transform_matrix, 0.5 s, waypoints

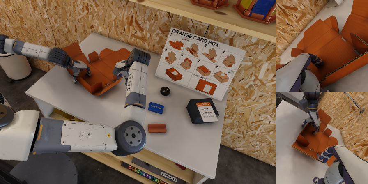R 585 -130 146, 4 -4 -100, 18 98 -3, 50, tips 15 14 124, 24 80 125, 6 79 125, -10 40 66, -21 39 60. L 505 123 19, -6 0 -100, -100 -2 6, 72, tips 15 -2 124, 23 -90 125, 6 -88 124, -10 -40 65, -21 -39 59. Base. Camera 124 -576 823, 52 38 -77, 67 -74 8
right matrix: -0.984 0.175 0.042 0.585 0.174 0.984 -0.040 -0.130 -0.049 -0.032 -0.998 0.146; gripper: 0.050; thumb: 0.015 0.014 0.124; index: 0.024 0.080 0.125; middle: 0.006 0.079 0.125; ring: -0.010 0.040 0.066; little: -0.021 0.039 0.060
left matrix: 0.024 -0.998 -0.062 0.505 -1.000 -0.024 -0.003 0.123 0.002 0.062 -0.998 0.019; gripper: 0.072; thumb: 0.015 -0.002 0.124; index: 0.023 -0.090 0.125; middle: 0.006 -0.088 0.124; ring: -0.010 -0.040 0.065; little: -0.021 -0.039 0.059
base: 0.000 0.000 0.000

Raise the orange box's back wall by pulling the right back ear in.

right matrix: -0.988 0.116 0.099 0.615 0.114 0.993 -0.031 -0.085 -0.102 -0.019 -0.995 0.132; gripper: 0.036; thumb: 0.015 0.021 0.124; index: 0.024 0.072 0.125; middle: 0.006 0.072 0.125; little: -0.021 0.040 0.059
left matrix: 0.024 -0.995 -0.101 0.502 -1.000 -0.025 0.001 0.124 -0.003 0.101 -0.995 0.009; gripper: 0.071; thumb: 0.015 -0.003 0.124; index: 0.024 -0.092 0.125; middle: 0.006 -0.086 0.125
